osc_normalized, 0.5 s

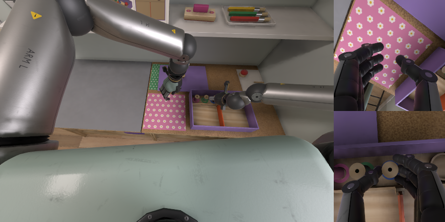R 483 -344 45, 58 -9 -81, -11 -99 3, 23, tips 0 -20 145, 23 15 146, 0 21 147, -23 16 146. L 480 -47 123, 10 12 -99, 39 -92 -7, 22, tips 0 21 145, 23 -19 146, 0 -19 146, -23 -19 146. Base. Head -4 64. Camera 116 -7 651, 44 -3 -90, -6 -100 0

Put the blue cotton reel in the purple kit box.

[0.004, 0.000, -0.002, 0.000, 0.000, 0.000, 0.59, 0.000, -0.028, 0.008, 0.000, 0.004, 0.000, 0.000, 0.042, 0.011, 0.000, 0.005, 0.000, 0.000, 0.000, 0.000, 0.000, 0.000, 0.000, 0.65, 0.000, 0.000, 0.000, 0.000, 0.000, 0.000, 0.000, 0.000, 0.000, 0.000, 0.000, 0.000, 0.000, 0.000, 0.000, 0.000, 0.000]
